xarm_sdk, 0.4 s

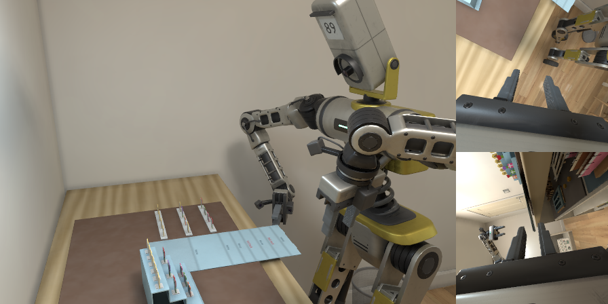R 216 -191 11, 66 75 -6, -5 -5 -100, 22. L 376 280 249, -6 -32 -94, -99 -8 9, 44. Base. Camera 856 816 605, -41 -86 -29, -90 43 -2
right.set_servo_cartesian([216.3, -190.6, 11.0, -93.7, 0.2, -41.4])
right.set_gripper_position(170)
left.set_servo_cartesian([375.8, 280.3, 248.7, 174.6, -18.4, -83.8])
left.set_gripper_position(340)
base.move(0.0, 0.0, 0.0)

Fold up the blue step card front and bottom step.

right.set_servo_cartesian([214.8, -186.1, 9.3, -90.0, 0.1, -46.4])
right.set_gripper_position(193)
left.set_servo_cartesian([382.0, 299.6, 253.6, 175.7, -20.1, -88.7])
base.move(0.1, 0.0, 0.0)
